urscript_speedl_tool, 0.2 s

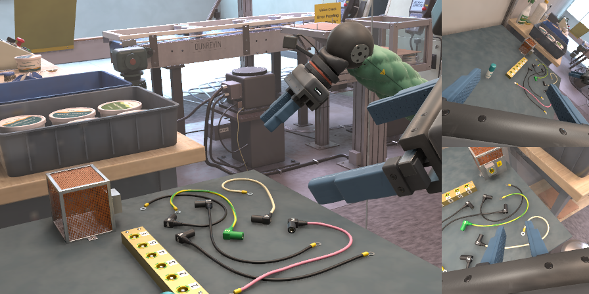R 81 295 1092, -75 67 -2, -11 -10 99, 33. L 108 151 462, -66 39 64, 56 -30 77, 110. Camera 454, -2 30 95, 100 5 0

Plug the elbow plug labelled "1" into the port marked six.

speedl(in_tool([0.074, -0.078, 0.237, 0.04, -0.22, 0.28]), a=5) # right
rq_move(178) # right
speedl(in_tool([0.000, 0.001, 0.001, 0.00, 0.00, 0.00]), a=5) # left
rq_move(0) # left
